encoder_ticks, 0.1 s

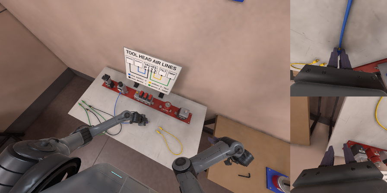R joints 18 -10 44 92 67 -94 -141, 425 -426 166, 35 22 -91, -53 85 0, 32. L joints 1 21 -37 83 -36 -40 9, 355 79 17, 18 -37 -91, 90 44 0, 12. Torso joints 689. Base. Camera 214 25 949, 37 17 -91, 42 -91 0
2253,1934,2551,3091,2811,978,439,32,2061,2292,1626,2990,1642,1589,2148,12,689,0,0,2048

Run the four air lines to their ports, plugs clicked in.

2253,1934,2551,3091,2811,979,439,32,2058,2296,1633,3004,1633,1581,2160,0,689,0,0,2048
